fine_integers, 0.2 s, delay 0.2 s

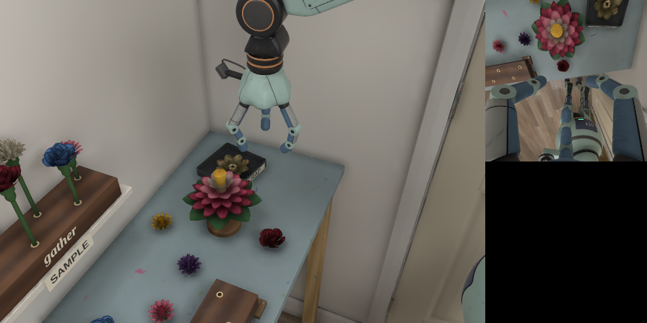R 441 237 279, 1 0 -100, -26 -97 0, 70, tips 0 -43 146, 37 21 147, -37 22 146. Base. Camera -55 692 790, 60 -48 -65, -65 -76 -3
44117,23714,27860,-31132,4133,-145,6983,0,-4293,14635,3705,2124,14657,-3726,2169,14639,0,0,0

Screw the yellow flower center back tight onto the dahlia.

done
